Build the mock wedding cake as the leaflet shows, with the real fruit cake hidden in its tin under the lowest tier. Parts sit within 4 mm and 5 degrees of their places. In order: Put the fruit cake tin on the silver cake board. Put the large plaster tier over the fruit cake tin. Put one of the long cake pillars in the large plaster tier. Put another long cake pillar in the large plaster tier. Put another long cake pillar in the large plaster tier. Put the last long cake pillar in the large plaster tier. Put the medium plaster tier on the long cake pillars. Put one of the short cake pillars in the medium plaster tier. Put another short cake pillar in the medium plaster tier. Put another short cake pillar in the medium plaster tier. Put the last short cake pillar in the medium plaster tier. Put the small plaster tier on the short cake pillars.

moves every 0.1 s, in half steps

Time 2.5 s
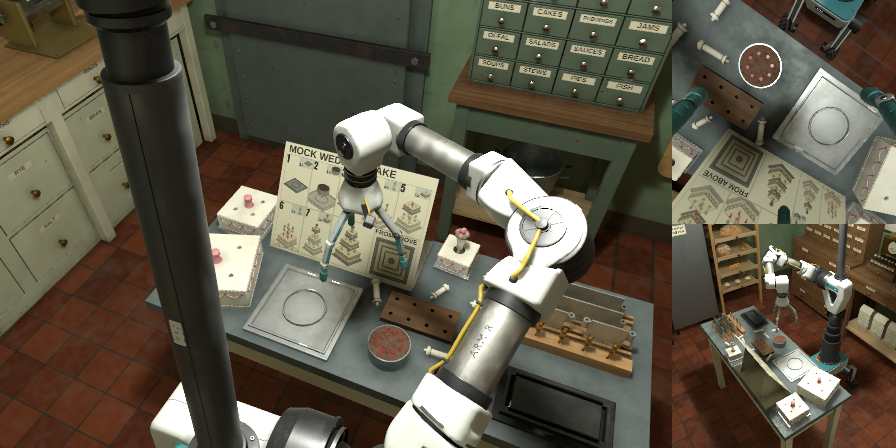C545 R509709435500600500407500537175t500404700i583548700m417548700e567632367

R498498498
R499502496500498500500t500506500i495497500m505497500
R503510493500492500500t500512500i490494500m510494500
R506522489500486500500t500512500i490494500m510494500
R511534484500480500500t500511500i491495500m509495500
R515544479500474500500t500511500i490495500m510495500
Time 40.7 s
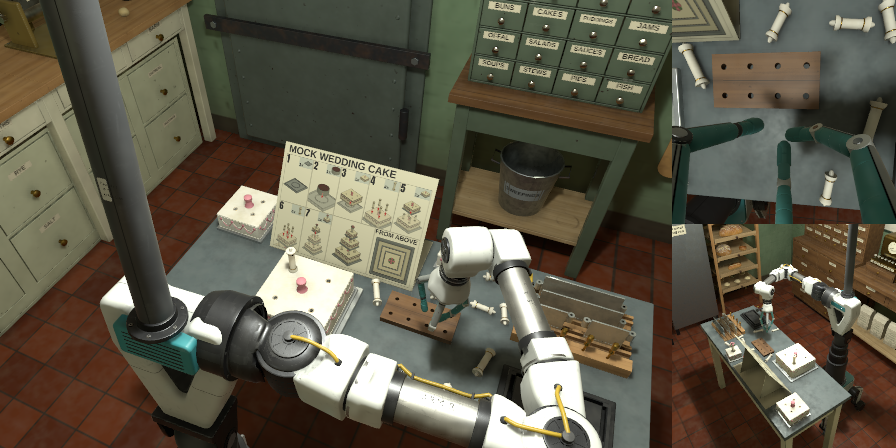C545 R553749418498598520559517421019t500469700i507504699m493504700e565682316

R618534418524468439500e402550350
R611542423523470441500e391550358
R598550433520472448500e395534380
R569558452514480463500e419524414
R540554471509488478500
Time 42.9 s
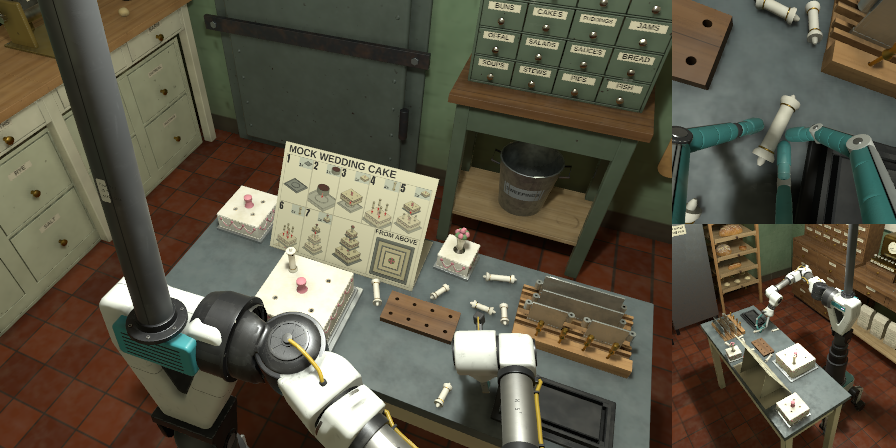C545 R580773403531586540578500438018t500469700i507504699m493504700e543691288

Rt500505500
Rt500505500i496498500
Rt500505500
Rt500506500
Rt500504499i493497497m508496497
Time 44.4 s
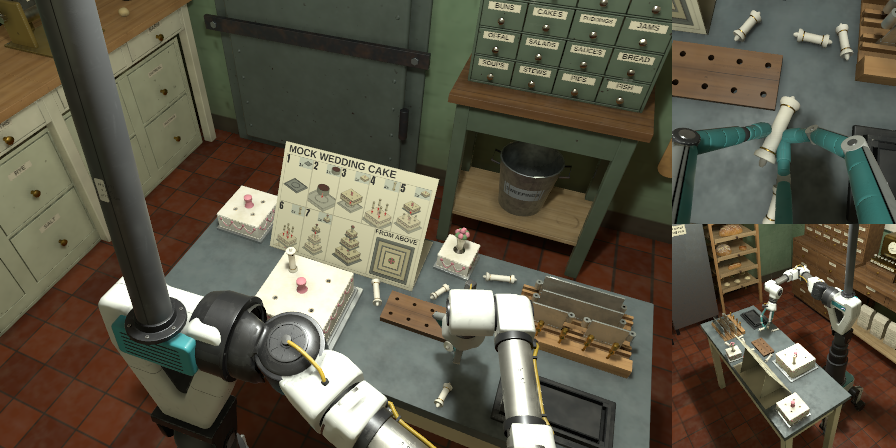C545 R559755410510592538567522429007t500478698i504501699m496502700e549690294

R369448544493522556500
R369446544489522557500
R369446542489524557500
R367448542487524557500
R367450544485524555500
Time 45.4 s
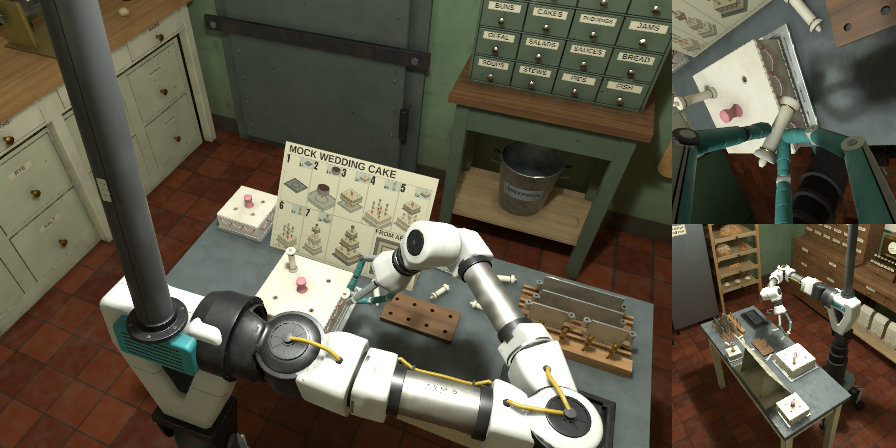C545 R502736428450583524514535408007t500478698i504501699m496502700e569681328

R362476545470520554500
R360482548466518552500e523492612
R360492548464516551500e517496617
R366506547463514549500e510500622
R375526541467512544500
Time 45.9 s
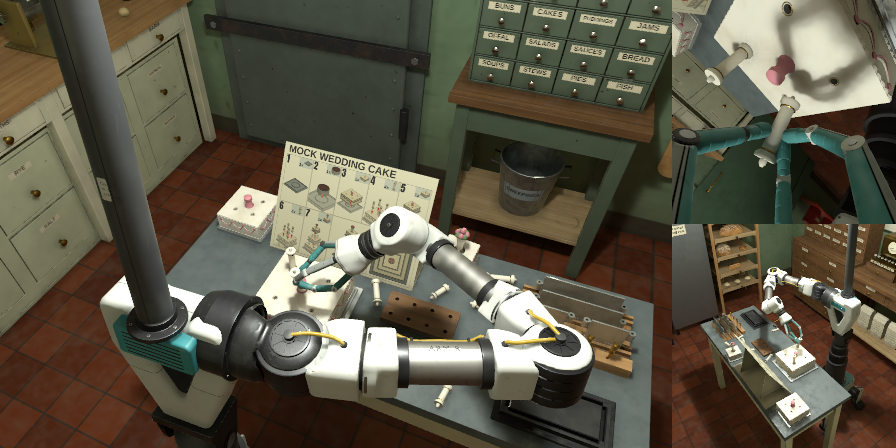C545 R473732437425565513494513401007t500478698i504501699m496502700e574679353

R404542530475510535500
R438552518485506521500
R471546507494504511500
R488530500
hold
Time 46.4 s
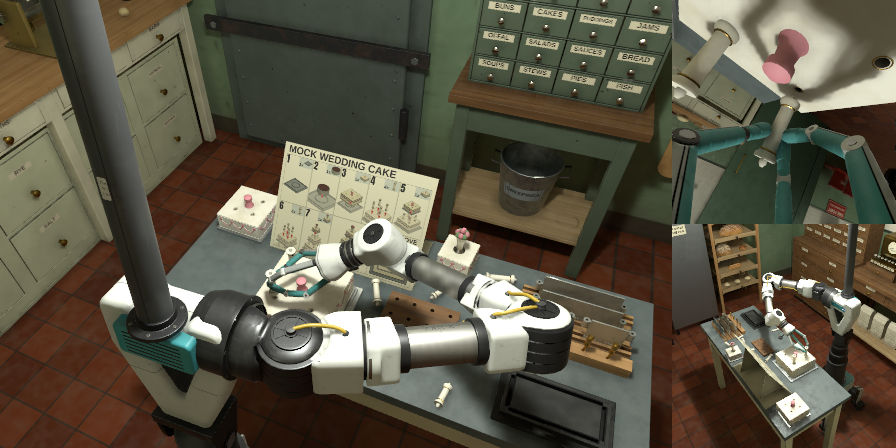C545 R460740441416554509488499401007t500478698i504501699m496502700e574684365

hold
hold
hold
R498500498500500500500
R500506498498500502500
R500510498497500505500
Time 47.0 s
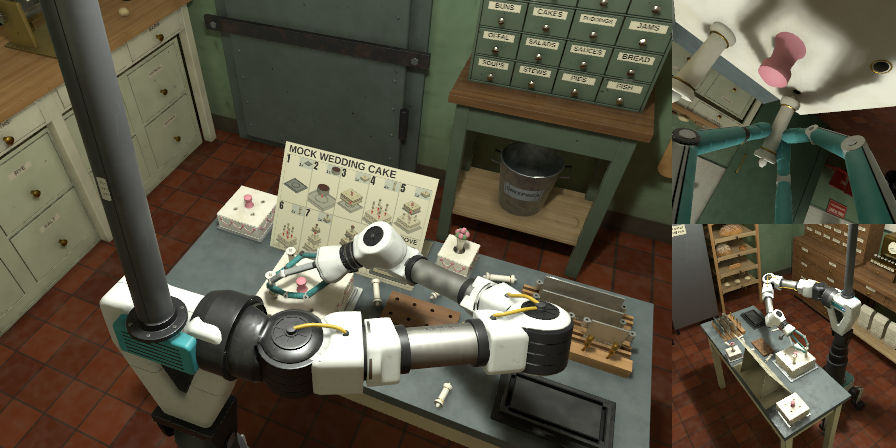C545 R459741441416553510488499401007t500478698i504501699m496502700e574685365

R500514500497500505500
R498512500
R496514499
R496512499
R498510498
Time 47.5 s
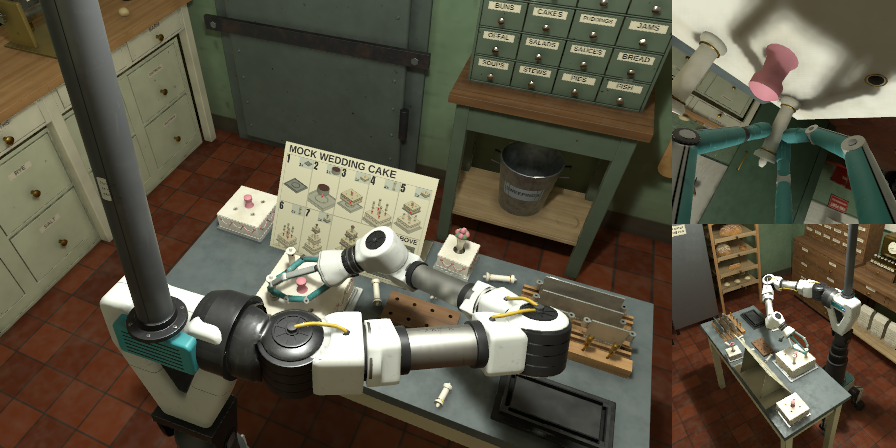C545 R460744441415552509488498401007t500478698i504501699m496502700e574687365

hold
hold
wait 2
Rt500493500i504503500m496503500
hold
hold
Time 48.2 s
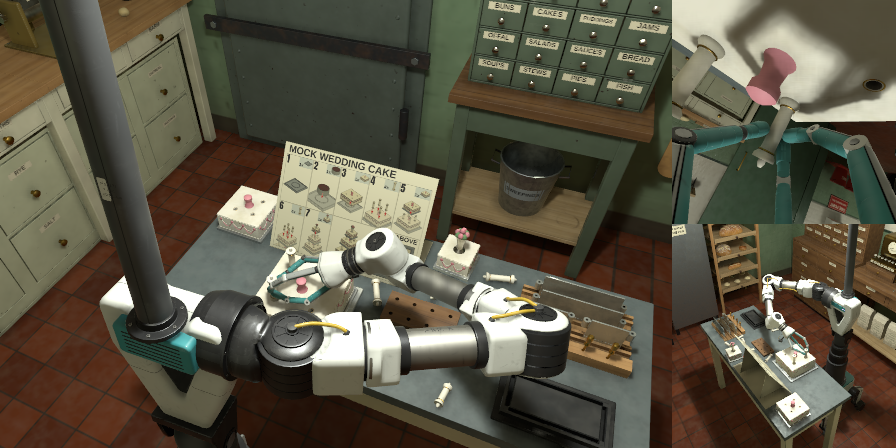C545 R460745441415552509488498401014t500474698i506503699m494503700e574687365

Rt500494501m499501500
Rt500497501
hold
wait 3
R512490488
R529478477
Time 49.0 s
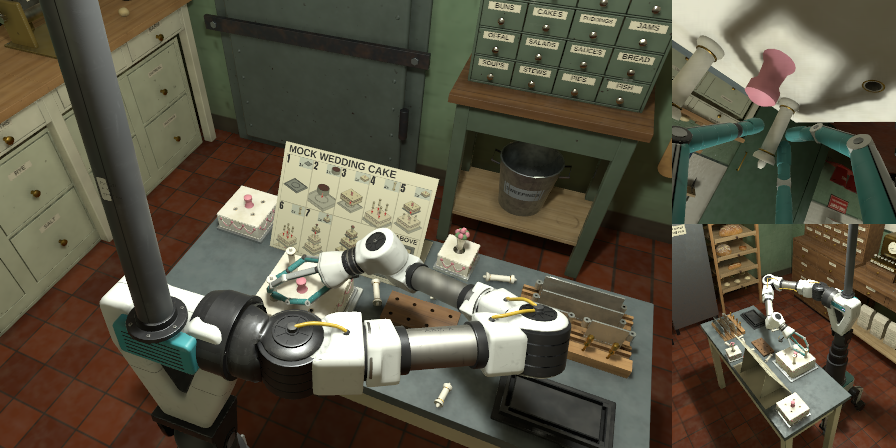C545 R460745441415552509488498401020t500469699i508504699m493504700e574687365

R549452464
R566430459500500498500
R589426473498500486500
R610436494496498474500
R629458517494498463500
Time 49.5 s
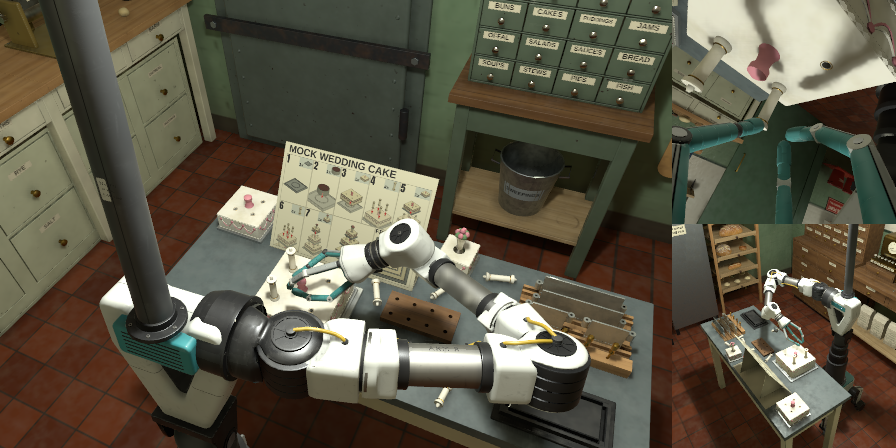C545 R475734435418556509488498401020t500469699i508504699m493504700e574682349

R637476532492498455500e501464506
R638490538492500451500
R636500540492500449500
R636508540491500449500
R636514540492500451500
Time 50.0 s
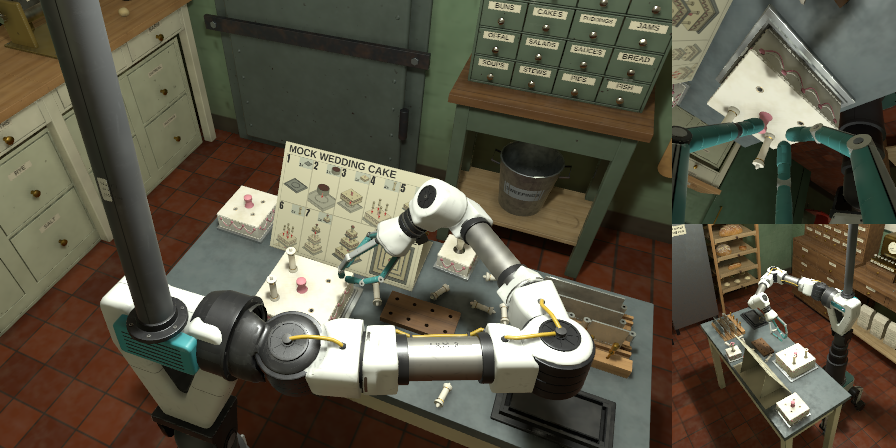C545 R505733442440580505487497401020t500469699i508504699m493504700e574676352

R636518540492502451500
R634520541492502451500
R634524541493502448500e497472545
R632528541493500448500e496472549
R632530541493500448500e495476545
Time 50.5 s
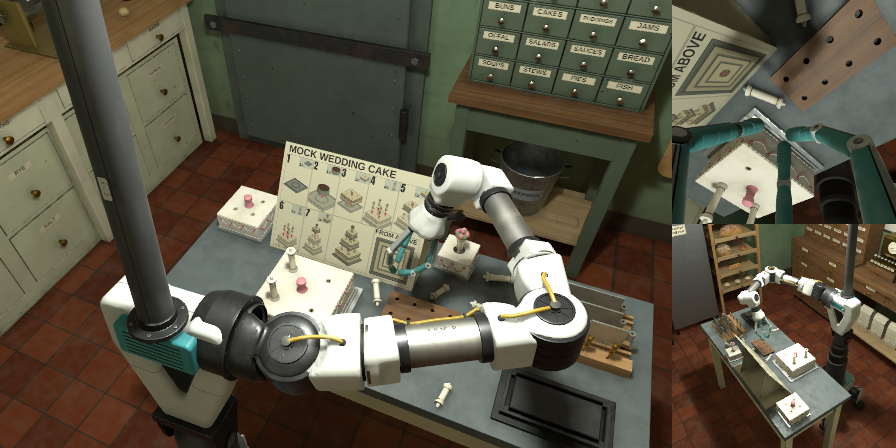C545 R535739450470595501485496401020t500469699i508504699m493504700e574671361

R630534539494500450500e494478550
R630536539494500450500
R630536537496502450500
R630536537496502450500
R630538539496502450500
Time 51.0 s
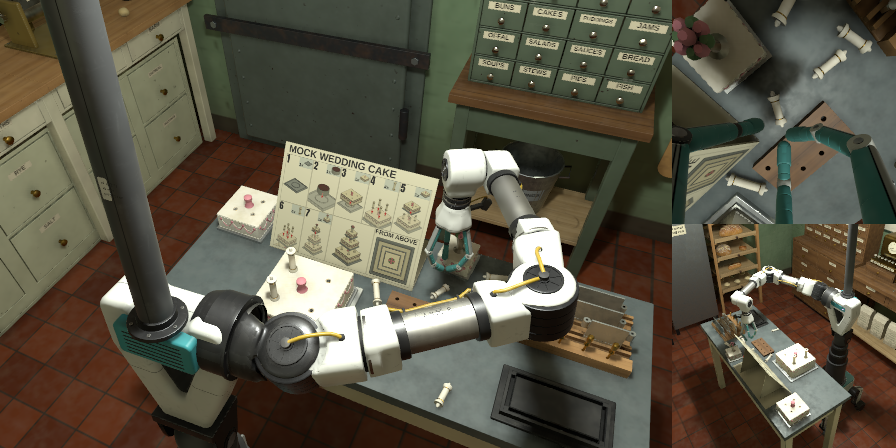C545 R565747457503600496483497402020t500469699i508504699m493504700e573667371

R630538539496500450500
R628540538496500450500
R619546535496500454500e487502557
R605554531497500458500
R573560522499500470500
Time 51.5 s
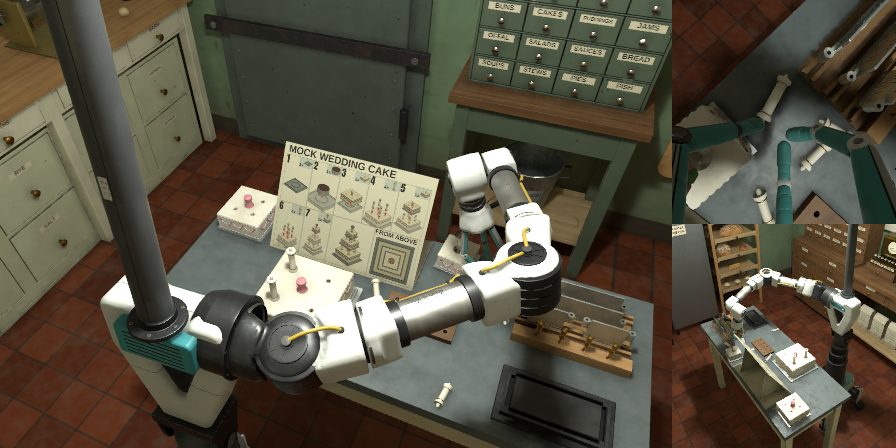C545 R593756465534594492481499402020t500469699i508504699m493504700e570667383

R541556514
R517538503501500492500
hold
hold
R498500498
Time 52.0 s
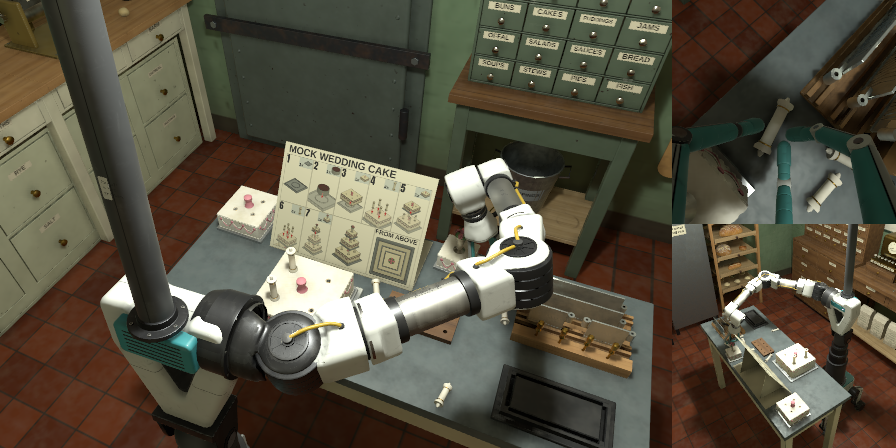C545 R599764466541591492481500402020t500469699i508504699m493504700e570669386

hold
hold
hold
R500508498500498498500
R502520498
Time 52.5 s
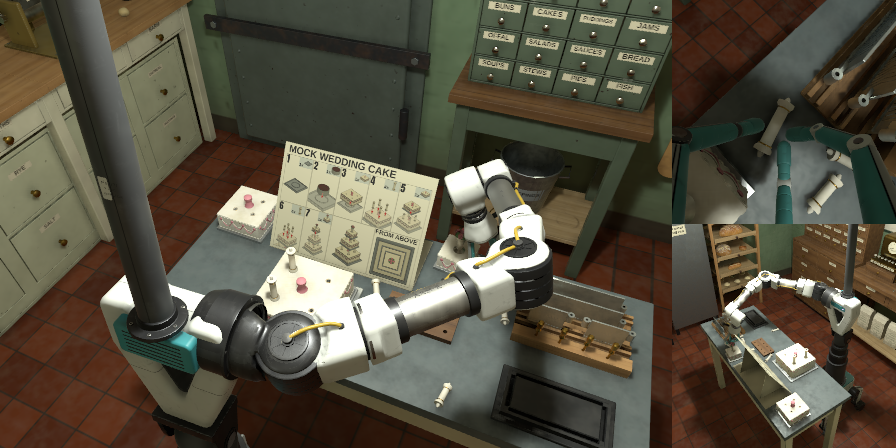C545 R599765466541591492482500402020t500469699i508504699m493504700e570670386

R502534498
R502540498
R500536498
R498530498
hold
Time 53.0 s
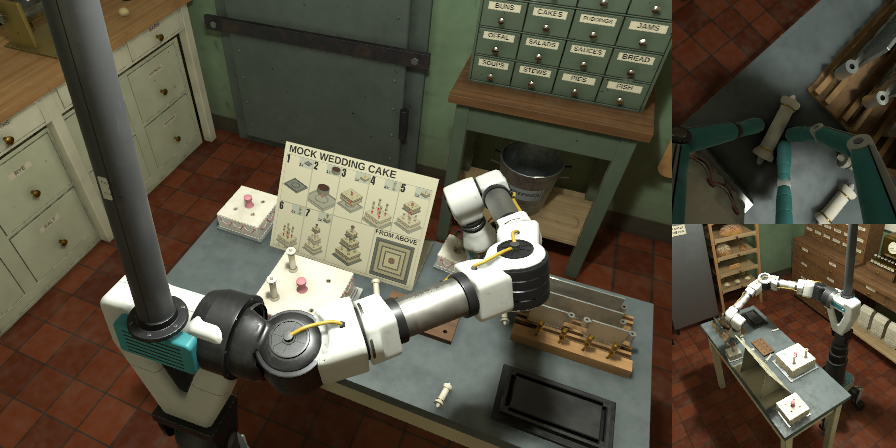C545 R600772466542591492482500402020t500469699i508504699m493504700e569673388

hold
R498500498
hold
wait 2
Rt500502500i498499500m503498500
Rt500505500i496498500m505497500
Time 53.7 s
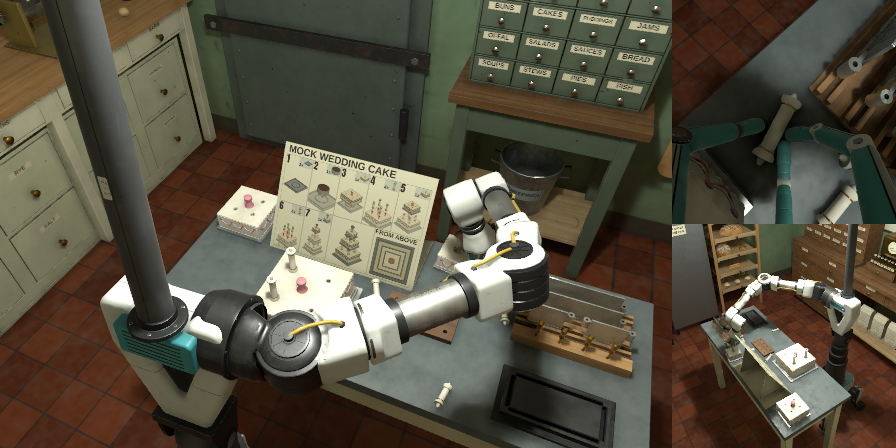C545 R600773466542590492482500402017t500470699i507504699m494503700e569673388

hold
Rt500504500i496498500
Rt500504500
Rt500504500
Rt500501500i497499499m504498499
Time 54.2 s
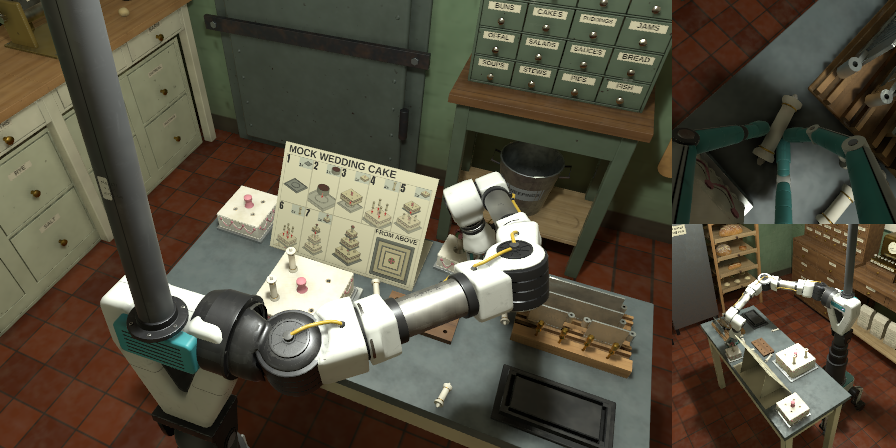C545 R600773466542591492482500402011t500476700i505503700m495502701e569673388

Rt500506498i489494495m512494495
R496486499t500512496i482490491m519490491
R496466499t500516495i478488489m523487488
R485438496501500506500
R465410487502500514500
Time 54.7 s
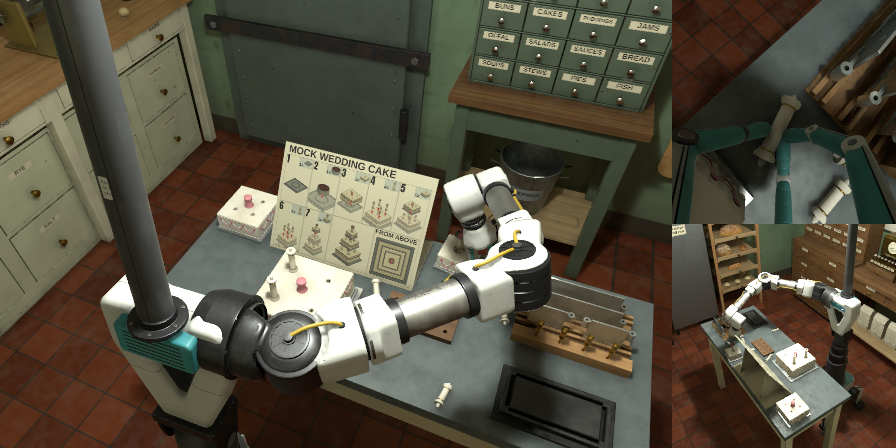C545 R599768466541591493482500402007t500478698i504501699m496501700e570672387

R438400478502500524500e510470452
R412402468504498534500e511472445
R393412463503498542500
R382420459504498548500
R377424458504498550500
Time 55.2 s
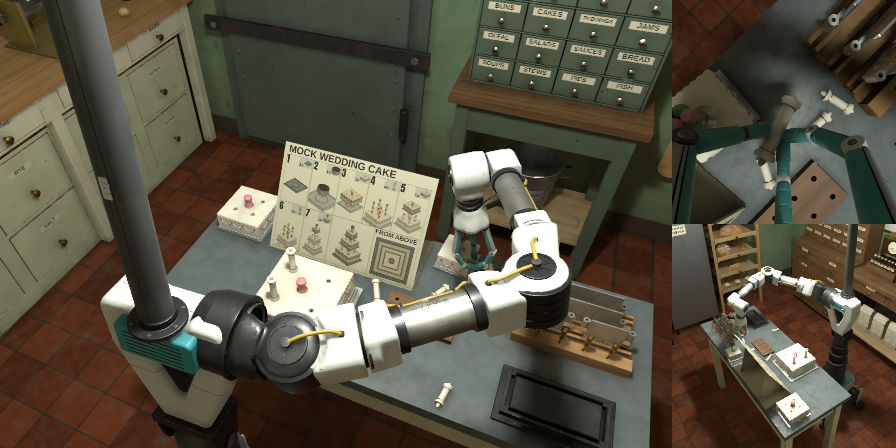C545 R578750460516599496484499401007t500478698i504501699m496501700e572667375

R373430456505498552500
R373432456505498552500
R371436457505500552500
R371440457507500554500
R369444455507500554500
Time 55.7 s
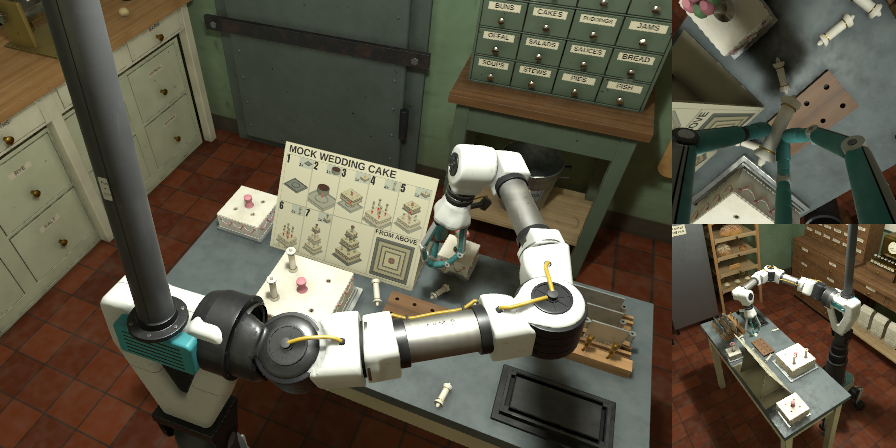C545 R550737452481598501485498401007t500478698i504501699m496501700e574669363

R369450453507498556500e504520440
R367458453507498556500
R365466454507498556500
R363472454507498556500
R360480452507498556500
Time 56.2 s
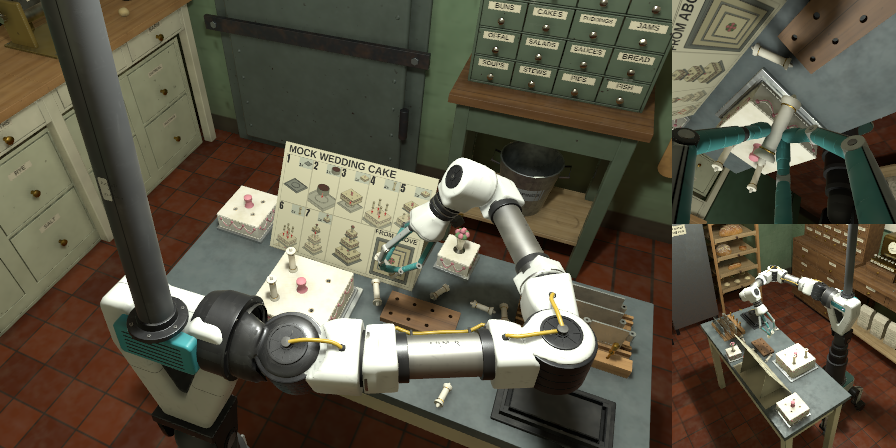C545 R521729443447584505487498401007t500478698i504501699m496501700e574674352

R360490452508500558500
R358504453508500558500
R360518452508500558500
R367534455509500553500
R380552461508500549500
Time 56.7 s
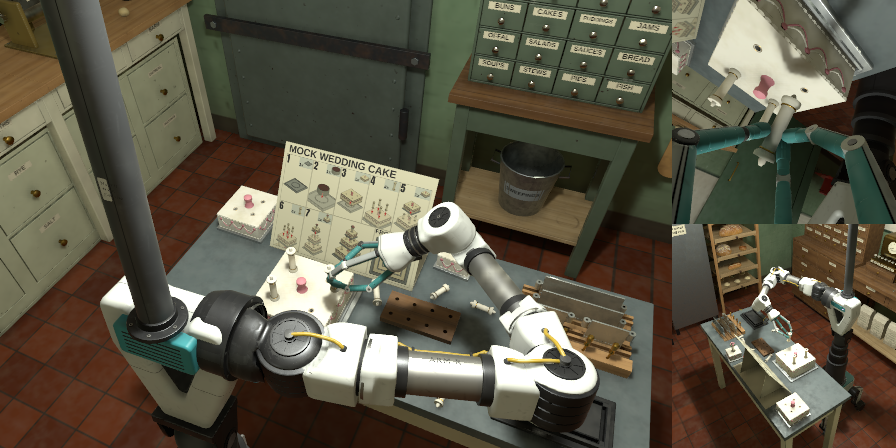C545 R492730434419558509489499401007t500478698i504501699m496501700e573681342

R406564469506502537500
R440566482504502524500
R470552491
R487530496501500504500
R495514497
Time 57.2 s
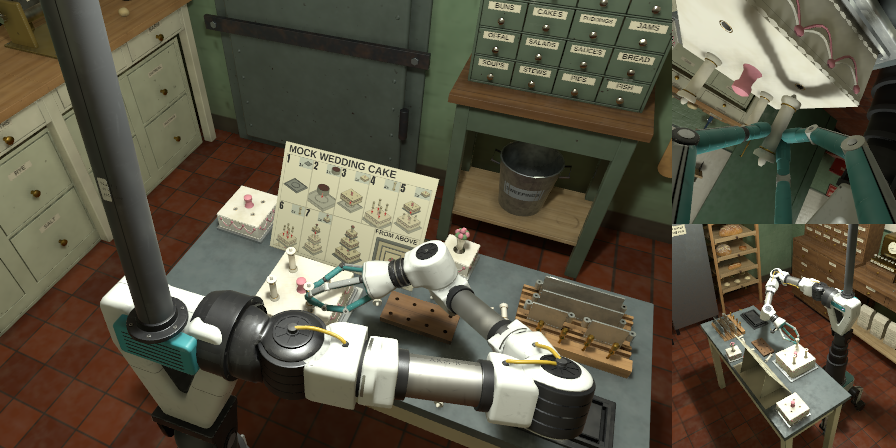C545 R481740431412546510488500401007t500478698i504501699m496501700e573685341

hold
hold
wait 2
R498502498500500498500
R498506498
R496510499
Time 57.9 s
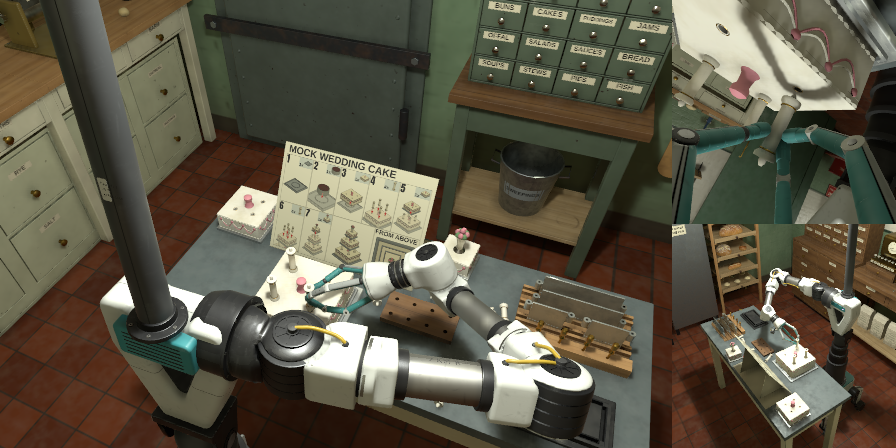C545 R482741431412546510488500401007t500478698i504501699m496501700e573685341

R496512499500500498500
R496512499
R498512498
R498510500
R498510500
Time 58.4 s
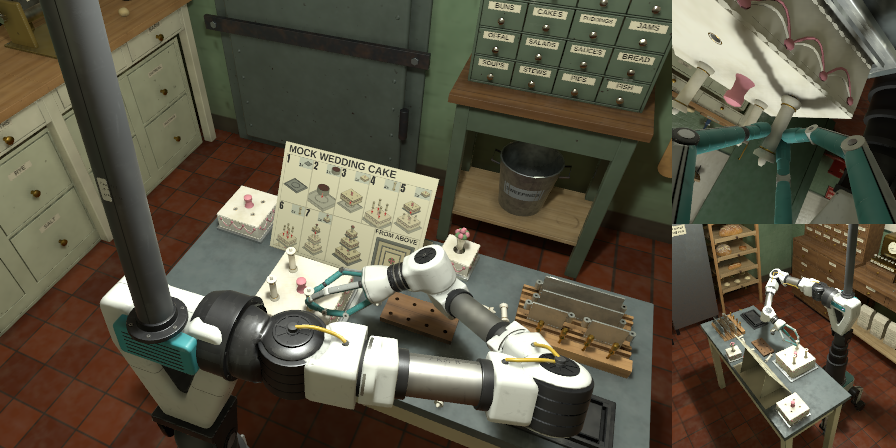C545 R481744431412547510488500401007t500478698i504501699m496501700e573685342

hold
R498504498
hold
R498500498
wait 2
Rt500493500i504503501m496503500
Rt500494500
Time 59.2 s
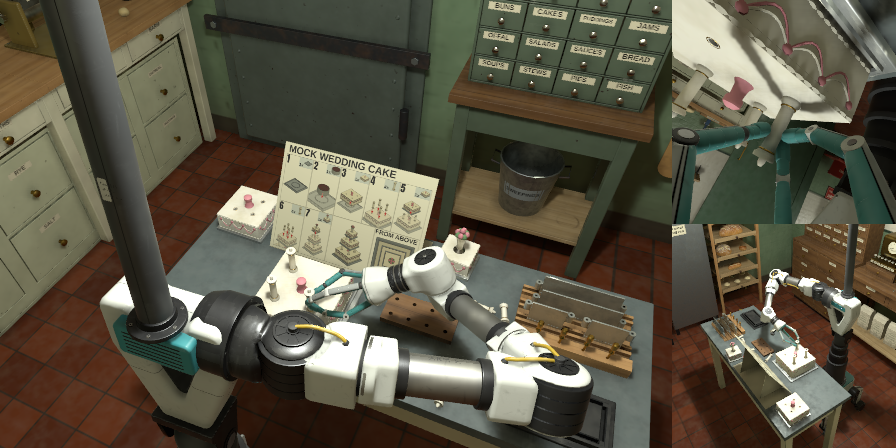C545 R482745431412547510489500401009t500477698i504501699m496501700e573686342

Rt500494499i503503500
Rt500494500m499502500
Rt500497501
hold
hold
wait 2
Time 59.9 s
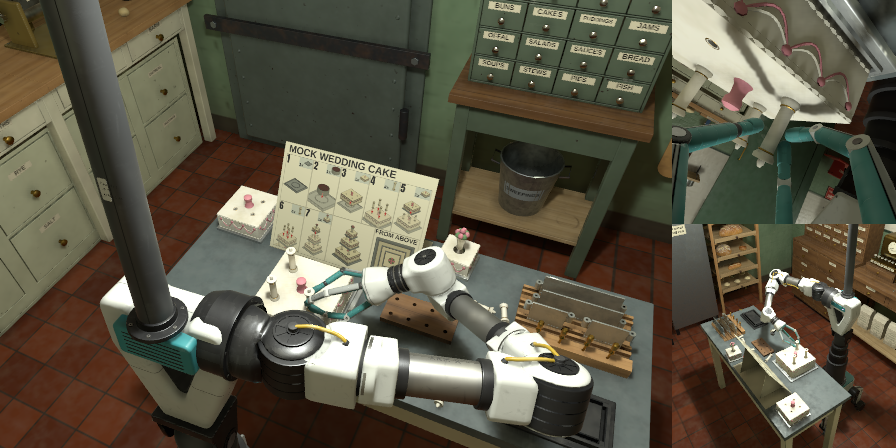C545 R482745431412547510488500401019t500469699i507504699m493504700e573686342

R515488491
R534476484
R557448476500502498500
R569428476495506497500
R566434493486518486500
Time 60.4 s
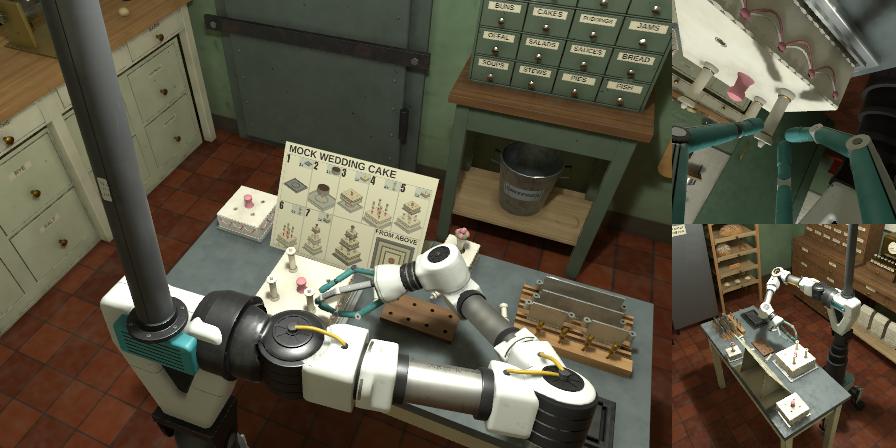C545 R489739428413548511487499401019t500469699i507504699m493504700e571684334

R555458511474530476500
R540488532464542467500
R529508542460546466500
R524518547460548464500
R522522549460548464500
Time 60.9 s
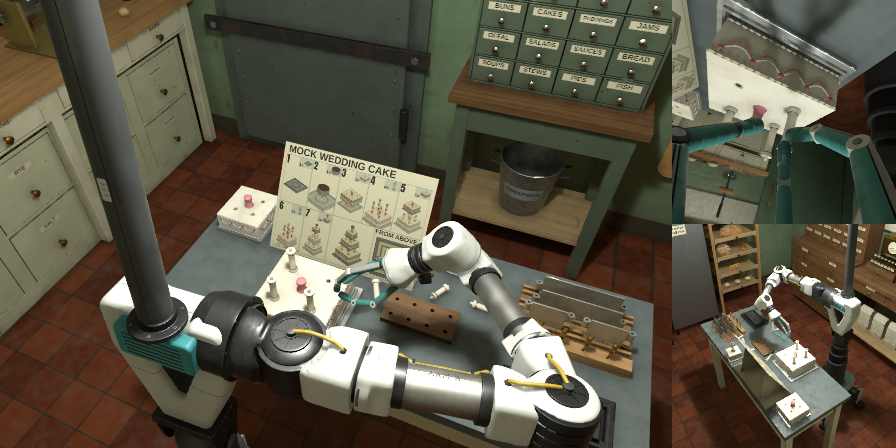C545 R500737434428567519460482410019t500469699i507504699m493504700e571682333

R523522551459550462500e515478566
R523524551459550462500e515470581
R521524551459550462500
R521526551459550462500
R521524553459550462500
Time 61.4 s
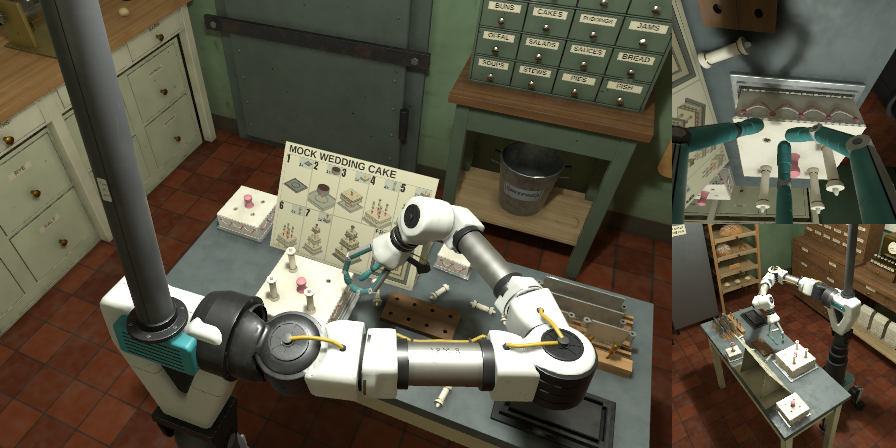C545 R506744444454588516428474436019t500469699i507504699m493504700e574676351

R521526553459550462500
R521526555459550462500
R521528555459550462500
R522528557459550462500
R521530555459548462500
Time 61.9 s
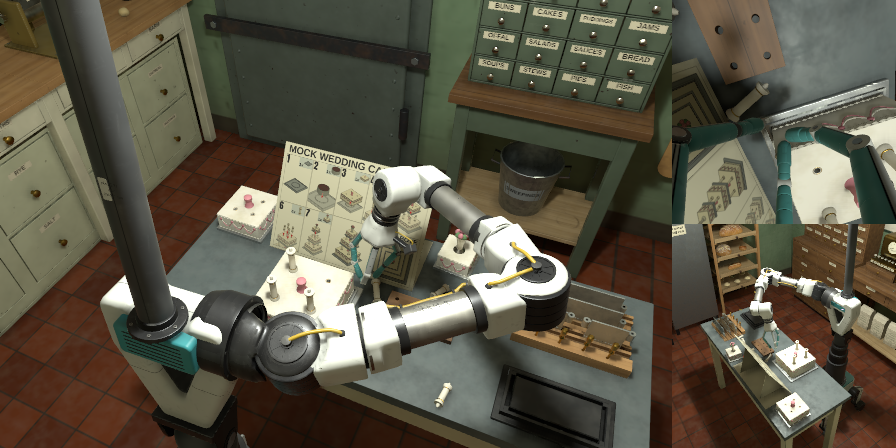C545 R513750454482598499406482472019t500469699i507504699m493504700e571668379

R521538553461546462500
R518548548466542465500e448488626
R512554535476530476500e459498592
R507554519488518486500e475510555
R503538506495508493500e490514524
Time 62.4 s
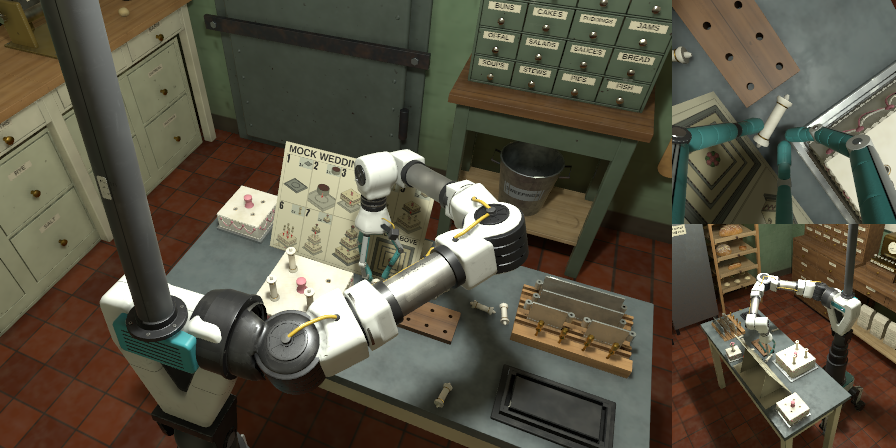C545 R518760462499598479400499500019t500469699i507504699m493504700e562665402

R500520500
R498506500
hold
hold
hold
R498510500
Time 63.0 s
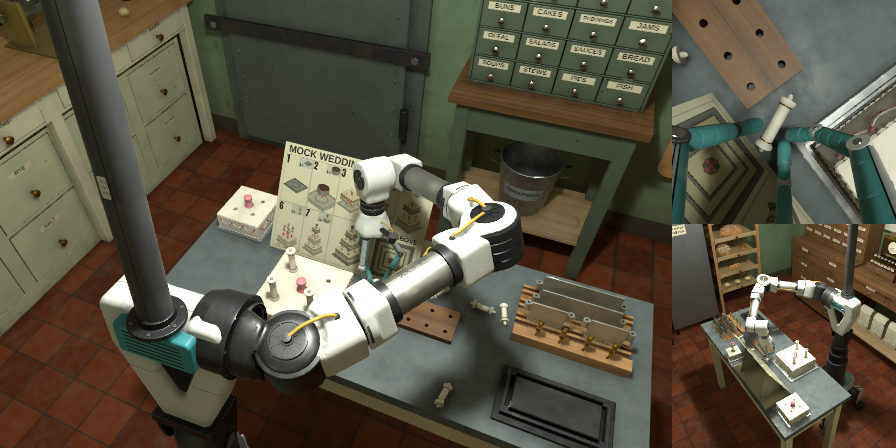C545 R518763462500598479400501502019t500469699i507504699m493504700e562667404

R498524500500498502500
R498538500
R498544500
R498540498
R498534498
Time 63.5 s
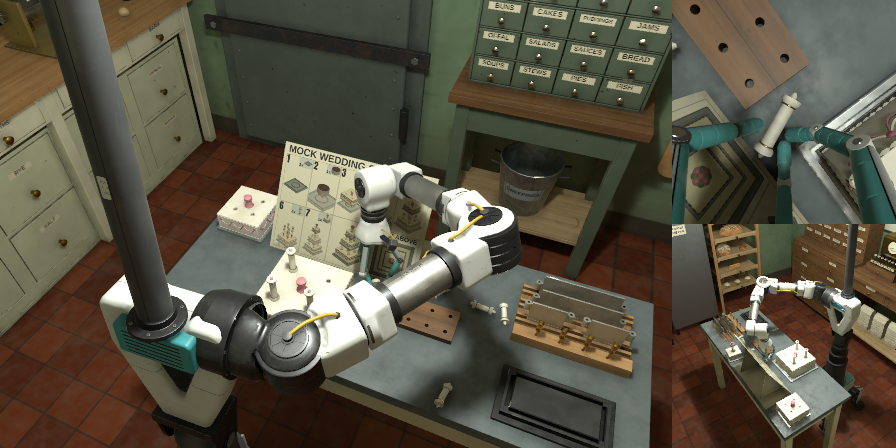C545 R518770462499598479400500501019t500469699i507504699m493504700e562670405

R498520498
hold
hold
hold
hold
Rt500504500i496498500m505497499
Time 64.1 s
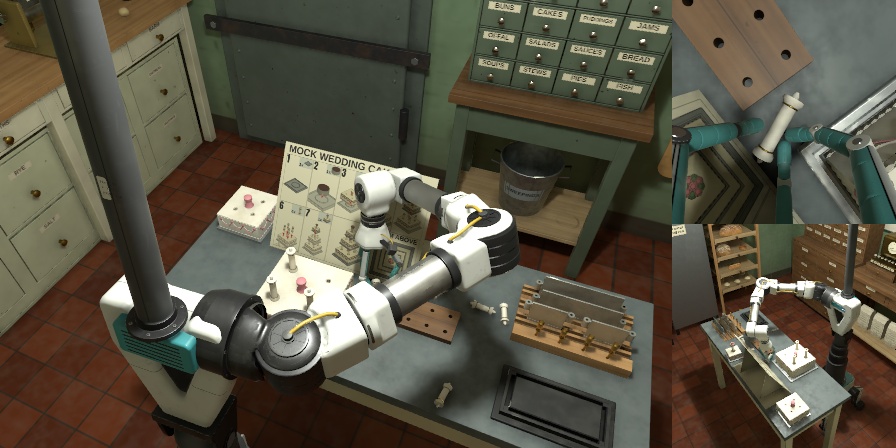C545 R518773462499598479400500501019t500469699i507504699m493504700e562672405

hold
Rt500504500i496498500m504497500
Rt500504501i497498500
Rt500504501
Rt500505500m503499499
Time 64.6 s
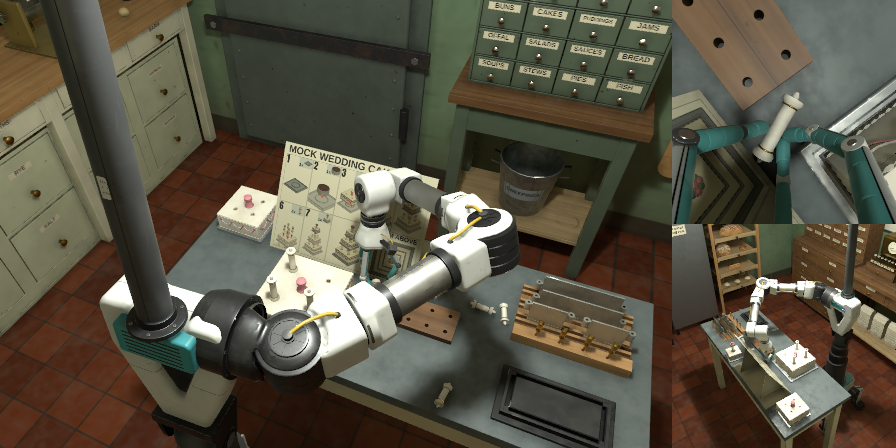C545 R518773462499598479400500501011t500475700i505502701m495502700e562672405

Ri493497497m507497497
Rt500509497i486493494m514493494
R498486498t500515494i479488489m521488489
R498466498t500516494i477488488m523488488
R495434497505496505500t500516495
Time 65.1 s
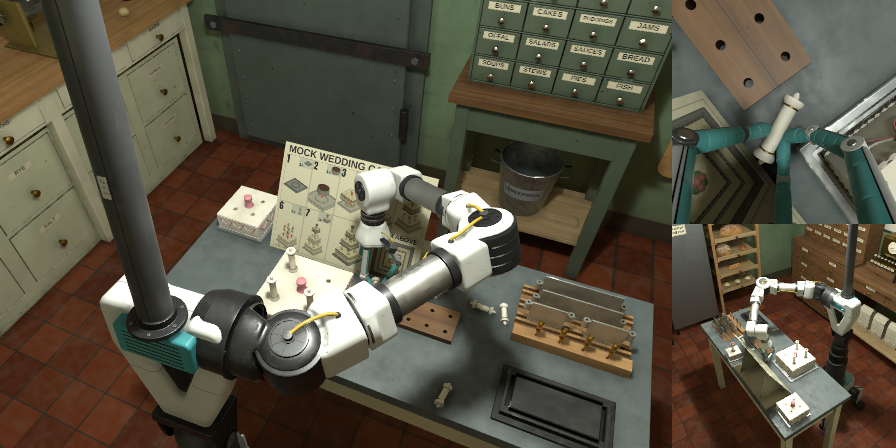C545 R518771462499598479400499501007t500478698i504501700m496501700e562671405

R491402493508490513500i477488489m523488489
R486380488514480526500e531468428
R479372485520472537500
R477380482526464546500
R474394480531462550500
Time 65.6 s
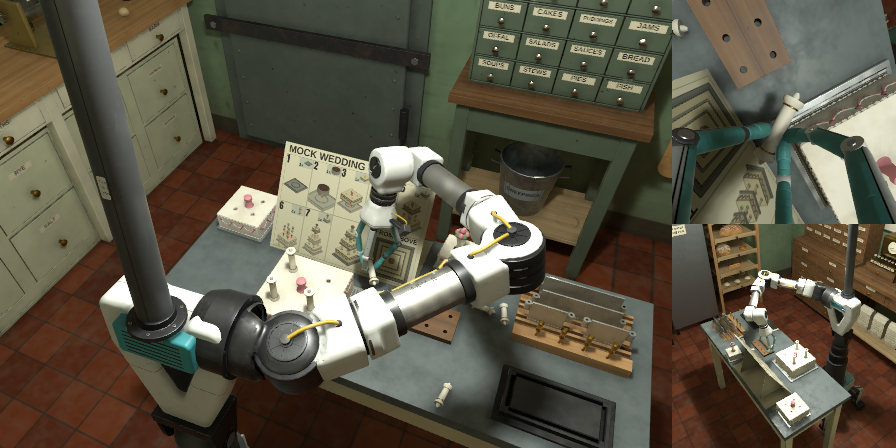C545 R514748461481598490404479483007t500478698i504502700m496502700e567666391

R472416480534460549500
R472434480538462548500
R472450480540462546500
R472460480542464546500
R472470480546466545500
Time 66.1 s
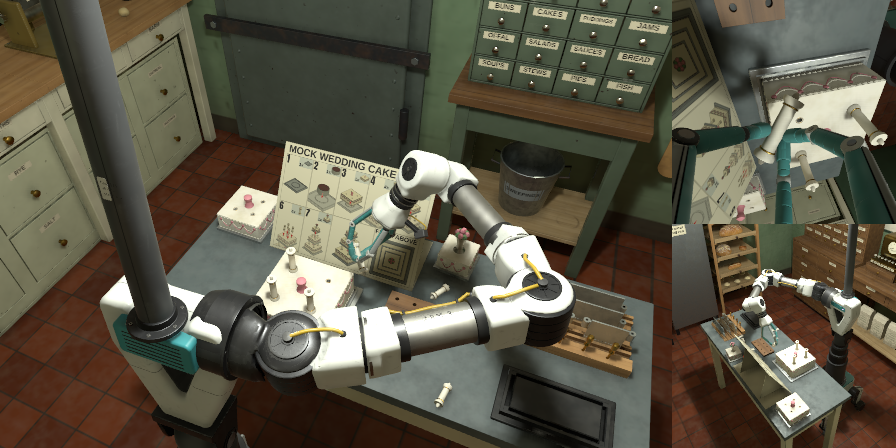C545 R507735458450586507423460450007t500478698i504502700m496502700e573673371

R470480481550468542500
R470490481554470542500
R468498481555472539500
R468502481557476537500
R468504481559478537500
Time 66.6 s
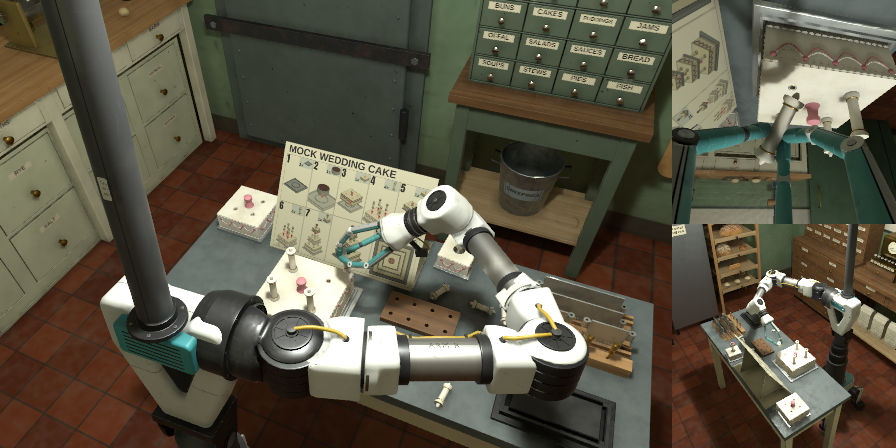C545 R499732455426563522448466422007t500478698i504502700m496502700e574682354

R468506481560480535500
R469508483564484534500
R469516483564488532500
R471530485559490529500
R476544488548494522500
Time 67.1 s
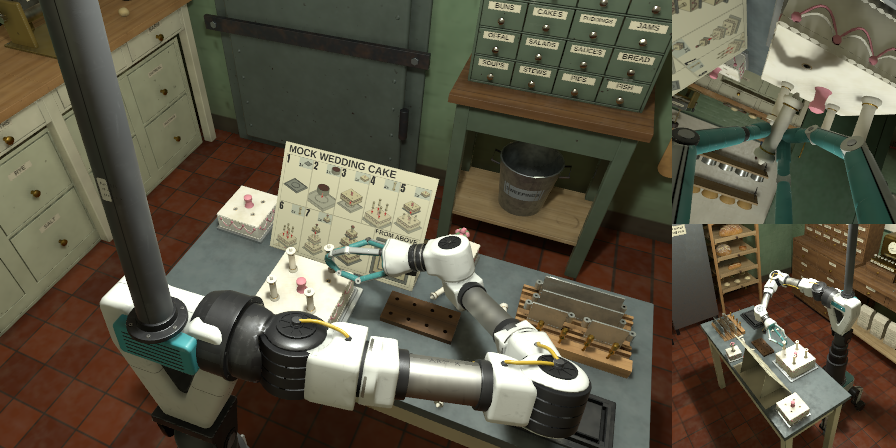C545 R492734453412532534462492408007t500478698i504502700m496502700e573688343

R485554492531496513500
R491548495
R495530497506500501500
hold
hold
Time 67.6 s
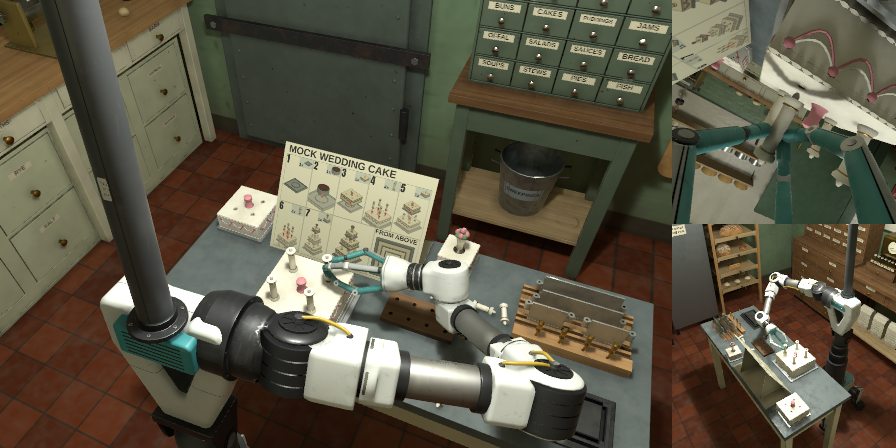C545 R491741452410525536463500407007t500478698i504502700m496502700e573692343

hold
hold
R496500501500500502500
R496504501501500504500
R496510501
R496512501e501500508
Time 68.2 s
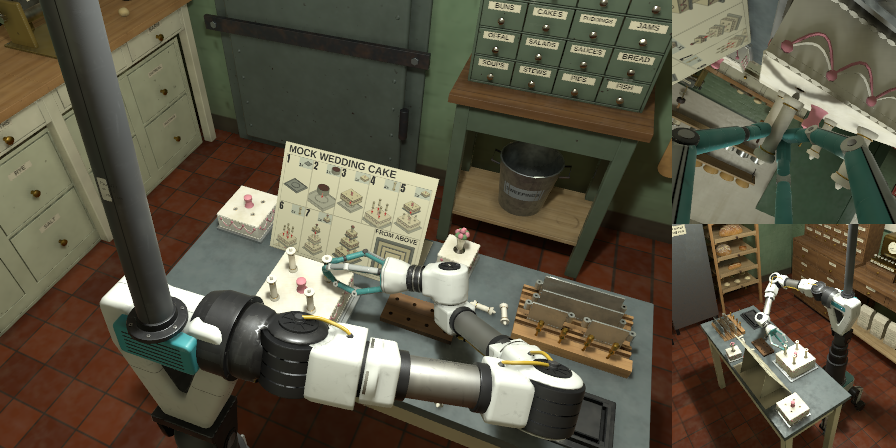C545 R491742453410523536463500407007t500478698i504502700m496502700e573692343

R496514499500500502500
R498512498
R498512498
R498508498
hold
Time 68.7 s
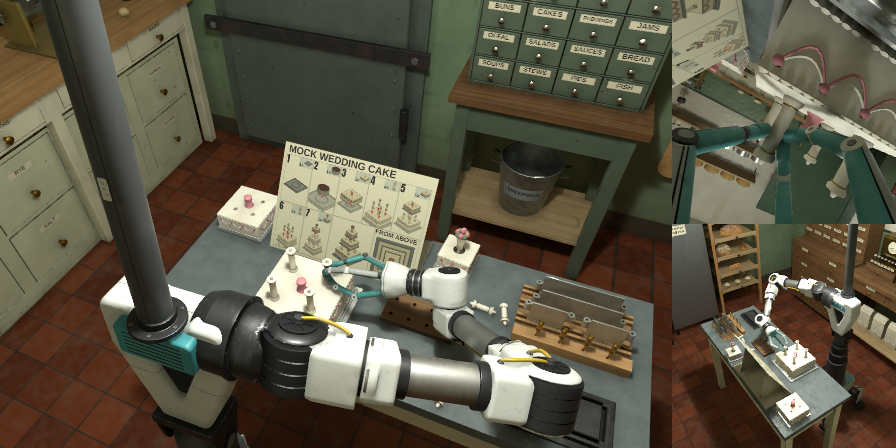C545 R491745452409523536463499407007t500478698i504502700m496502700e573693345

hold
hold
hold
Rt500493500i502502499m498502499
Ri504503500m496503500
hold
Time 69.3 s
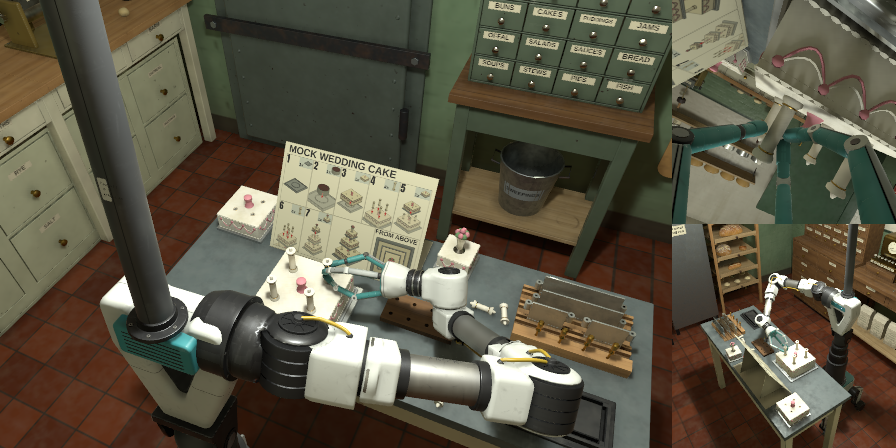C545 R491745452409523536463499407016t500472698i506504699m494503699e573693345

Rt500494500
Rt500497501
hold
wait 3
R512488488t500507500i513508500m487508500
R530474475
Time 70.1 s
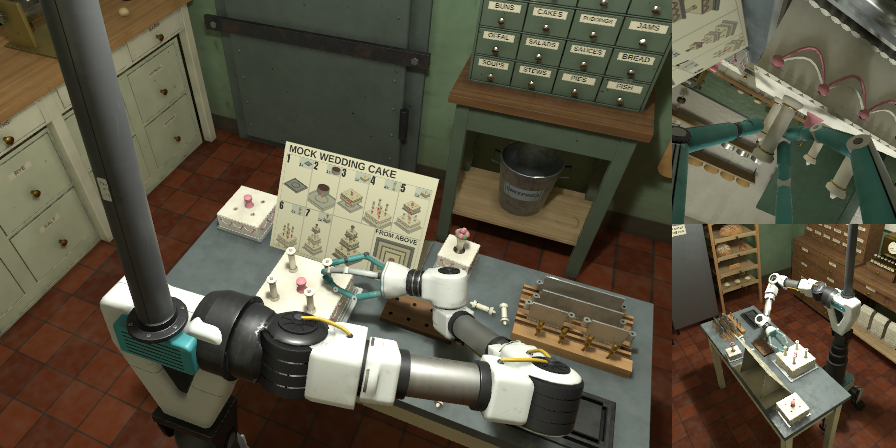C545 R491745452409523536463499407023t500470699i510506700m490506700e573693344

R547444464498502498500
R549416466493502497500
R516398499476506490500
R475394545457512485500
R437402583444518479500
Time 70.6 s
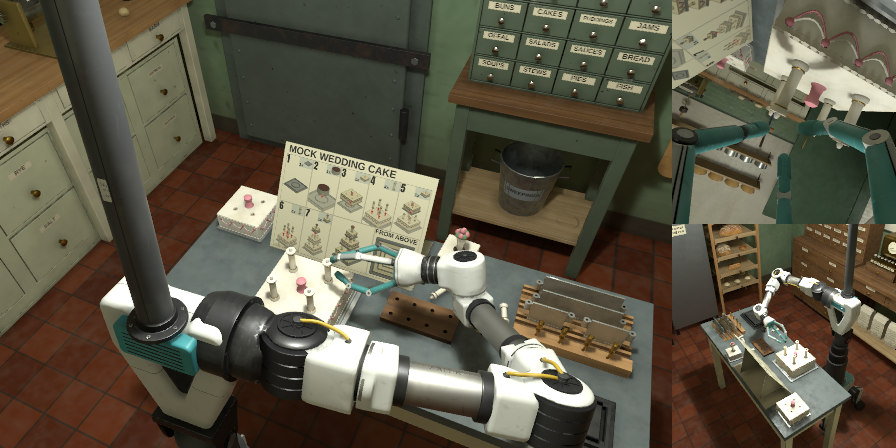C545 R497730450412530536460491409035t500476699i520512700m480512700e572686337

R416414605437522476500e519480629
R409432612437528474500e513462664
R406448615437532472500
R406462615439536472500
R404470615441540471500
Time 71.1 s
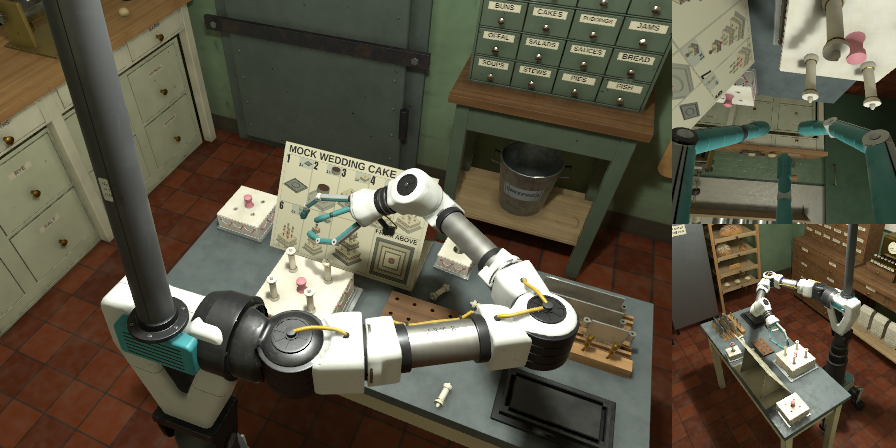C545 R481719472426560531441463428035t500476699i520512700m479512700e574678370

R403478613442542469500
R403486613446544468500e410378693
R403494613450546466500
R403502613454550465500
R401508614456552465500
